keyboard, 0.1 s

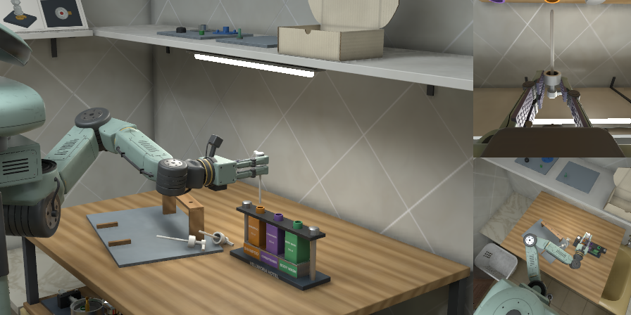R 49 448 1709, 80 3 60, -60 0 80, 28. Base. Camera 704, 0 24 97, 100 0 0

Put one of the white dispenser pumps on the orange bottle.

> f1 x9
